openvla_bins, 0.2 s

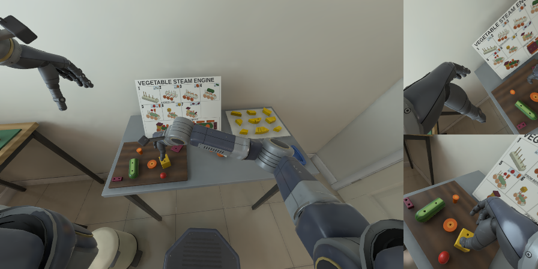R -188 76 587, -26 75 61, -54 -63 56, 38, tips 15 10 124, 15 83 125, 7 43 74, -10 40 66, -21 39 60. L -371 -120 397, 0 66 75, -3 75 -66, 96, tips 15 12 123, 21 -106 124, 4 -106 125, -13 -107 122, -28 -104 102. Base. Camera 578, 0 -66 -75

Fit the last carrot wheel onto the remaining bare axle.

110 141 131 129 108 104 101 128 128 128 128 128 128 128 128 128 128 128 128 128 128 128 128 128 128 128 128 128 255 128 128 128 128 128 128 128 128 128 128 128 128 128 128 128 128 128 128
